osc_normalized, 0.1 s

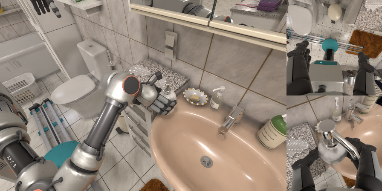R 530 -667 1008, 63 -41 -66, -54 -84 0, 66, tips 0 -45 145, 23 35 146, 0 39 147, -23 38 147. L 479 -70 1280, 0 0 -100, 0 -100 0, 126, tips 0 76 145, 23 -74 147, 0 -74 147, -23 -74 147. Base. Camera 197 -867 1440, 50 49 -72, 62 -78 -9

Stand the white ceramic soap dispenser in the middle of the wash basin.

[-0.035, -0.128, -0.059, -0.002, -0.001, -0.079, 0.19, 0.000, 0.000, 0.000, 0.000, 0.000, 0.000, 0.000, 0.000, 0.000, 0.000, 0.000, 0.000, 0.000, 0.000, 0.000, 0.000, 0.000, 0.000, -1.00, 0.000, 0.000, 0.000, 0.000, 0.000, 0.000, 0.000, 0.000, 0.000, 0.000, 0.000, 0.000, 0.000, 0.000, 0.000]
